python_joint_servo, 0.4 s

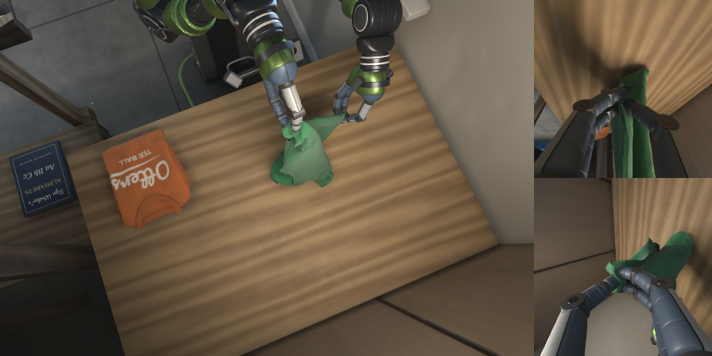R joints -28 10 134 -31 -66 -163, 577 -62 392, 66 -1 -75, -75 -2 -66, 0, tips 0 -11 145, 12 2 147, -12 3 146. L joints -4 0 115 14 -63 -165, 554 108 176, 17 -42 -89, 99 7 16, 0, tips 0 7 146, 12 -3 148, -12 -4 147. Torso joints 684. Base. Camera 754 -197 973, -18 8 -98, 44 90 0
right.servo_j([-0.496, 0.166, 2.333, -0.535, -1.156, -2.845])
right.gripper.move(0.000)
right.move_thumb(0.000, -0.011, 0.145)
right.move_index(0.012, 0.002, 0.147)
right.move_middle(-0.012, 0.003, 0.146)
left.servo_j([-0.069, 0.004, 2.012, 0.249, -1.098, -2.872])
left.gripper.move(0.000)
left.move_thumb(0.000, 0.007, 0.146)
left.move_index(0.012, -0.003, 0.148)
left.move_middle(-0.012, -0.004, 0.147)
torso.move(0.684)
base.move(0.000, 0.000, 0.000)

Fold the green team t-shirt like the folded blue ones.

right.servo_j([-0.446, 0.240, 2.266, -0.511, -1.140, -2.828])
right.move_thumb(0.000, 0.012, 0.132)
right.move_index(0.012, -0.017, 0.137)
right.move_middle(-0.012, -0.012, 0.138)
left.servo_j([-0.082, 0.071, 2.068, 0.104, -1.127, -2.872])
left.move_thumb(0.000, -0.018, 0.131)
left.move_index(0.012, 0.018, 0.136)
left.move_middle(-0.012, 0.015, 0.137)
